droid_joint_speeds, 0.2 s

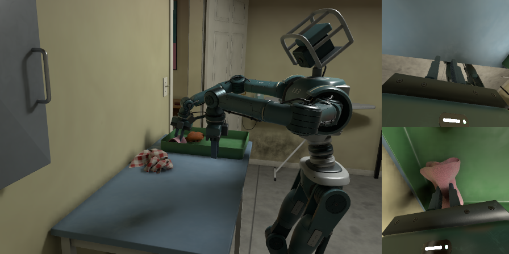R joints 96 31 -121 58 -77 58 -55, 642 -292 52, 23 -3 -97, -96 17 -23, 16. L joints 101 64 -94 102 -76 89 -151, 445 292 182, -2 -17 -98, -16 -97 17, 26. Torso joints 460. Base. Camera 459 1408 561, 6 -97 -25, -100 -7 2

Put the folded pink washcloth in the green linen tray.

[-0.13, -0.13, 0.11, -0.34, 0.31, 0.46, -0.30, 0.91, 0.00, 0.00, 0.00, 0.00, 0.00, 0.00, 0.00, 0.76, 0.000, 0.000, 0.000, 0.00]
